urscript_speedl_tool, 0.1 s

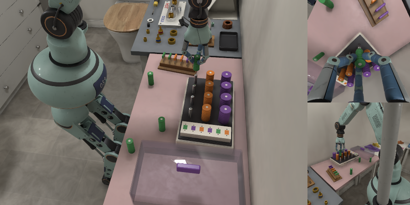R 119 639 798, 0 100 0, 100 0 8, 17, tips 0 -14 146, 16 9 146, -15 9 146. Base. Camera 814, -5 74 67, 100 7 0

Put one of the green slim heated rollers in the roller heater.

speedl(in_tool([0.000, 0.000, 0.055, 0.00, 0.04, 0.00]), a=5)
rq_move(251)
set_thumb([0.000, 0.000, 0.000])
set_index([0.000, 0.000, 0.000])
set_middle([0.000, 0.000, 0.000])
set_base([0.000, 0.000, 0.00])
